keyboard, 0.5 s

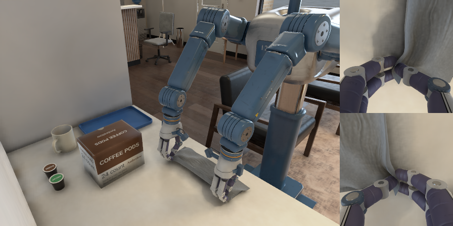R -14 569 685, -6 100 -6, -75 -9 -66, 0, tips 0 -7 143, 12 5 145, -12 7 145. L 151 569 500, -5 100 -4, 75 6 66, 0, tips 0 6 143, 12 -7 145, -12 -6 145. Camera 595, -1 49 87, 100 3 0

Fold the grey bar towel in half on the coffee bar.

R> a1 f1 s2 middle 0 0 1 L> a1 s1
